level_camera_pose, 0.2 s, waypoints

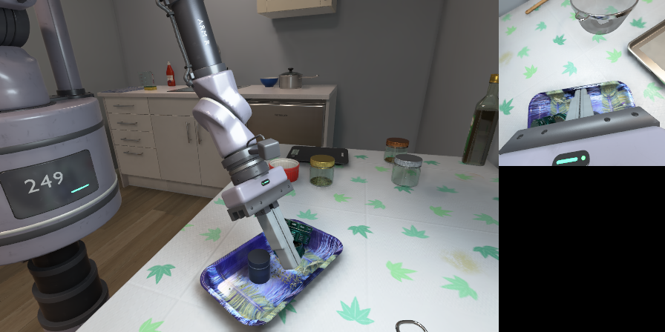R 54 302 349, 39 85 -36, -68 0 -73, 1. Camera 361, -1 37 93, 100 4 0
R513575337539585464432500427001

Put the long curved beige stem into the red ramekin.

R514572338540584463433500426000
